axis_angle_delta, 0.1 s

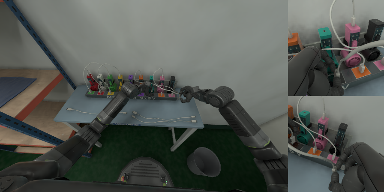R 479 -197 117, 8 42 -90, 100 0 8, 1, tips 18 35 106, 18 58 108, 7 45 63, -10 43 56, -22 42 50. L 560 -25 72, 7 -57 -82, -100 1 -9, 3, tips 18 -34 106, 19 -60 108, 6 -45 63, -10 -43 56, -22 -42 51. Base. Camera 92 3 579, 65 4 -76, 5 -100 0

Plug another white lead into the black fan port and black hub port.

right position: 0.0 0.0 0.0; rotation: -0.91 -0.29 0.29 0.2; gripper: 0.0; thumb: 0.1 0.8 -0.5; index: 0.1 -0.7 -0.4; middle: 0.0 0.0 0.0; ring: 0.0 -0.1 0.0; little: 0.1 0.0 0.0
left position: 1.3 0.0 -0.8; rotation: -0.97 0.11 0.23 1.5; gripper: 0.0; thumb: 0.1 -1.0 -0.5; index: 0.1 1.1 -0.6; middle: 0.0 0.0 0.1; ring: 0.0 0.0 0.0; little: 0.1 0.0 0.0
base: 0.0 0.0 0.0
